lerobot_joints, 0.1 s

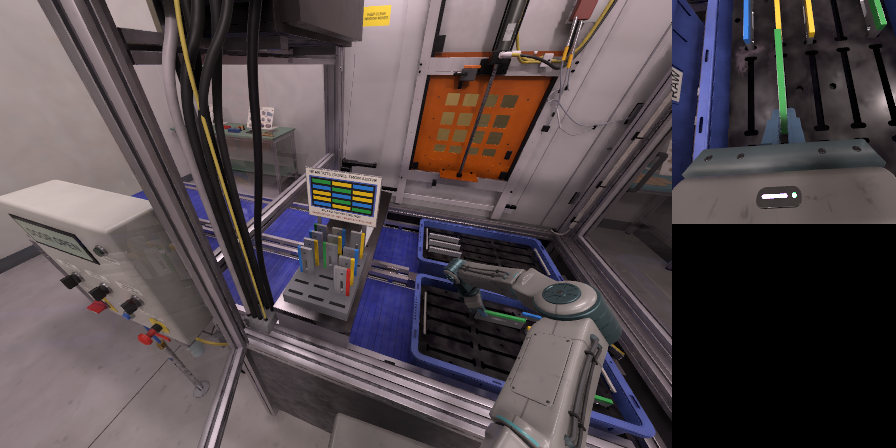R joints 36 73 47 82 -94 78 -43, 639 -222 855, -3 -62 -78, -100 5 0, 9. Torso joints 588. Base. Head 16 35. Camera 8 174 1616, 78 23 -58, 28 -96 0
{"j1.pos": 36.0, "j2.pos": 72.6, "j3.pos": 46.8, "j4.pos": 82.1, "j5.pos": -93.8, "j6.pos": 77.8, "j7.pos": -43.4, "grip.pos": 8, "t1.pos": 587.7, "forward.pos": 0.0, "left.pos": 0.0, "turn_left.pos": 0.0, "pan.pos": 16.1, "tilt.pos": 35.5}

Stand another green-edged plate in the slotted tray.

{"j1.pos": 36.5, "j2.pos": 73.3, "j3.pos": 47.0, "j4.pos": 81.7, "j5.pos": -93.4, "j6.pos": 76.5, "j7.pos": -43.9, "grip.pos": 0, "t1.pos": 587.7, "forward.pos": -0.1, "left.pos": 0.0, "turn_left.pos": 0.0, "pan.pos": 16.0, "tilt.pos": 35.5}
